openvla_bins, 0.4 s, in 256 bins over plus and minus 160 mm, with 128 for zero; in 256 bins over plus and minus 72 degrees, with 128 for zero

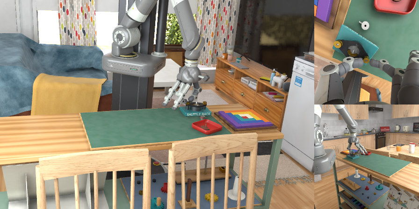R 142 -12 1747, -6 94 35, -73 20 -66, 15, tips 0 -21 158, 30 120 161, 0 17 160, -30 119 162. Base. Camera 1494, 6 -94 -35

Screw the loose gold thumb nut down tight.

129 128 127 133 50 99 24 128 128 128 128 130 126 128 128 128 128 130 125 128 128 128
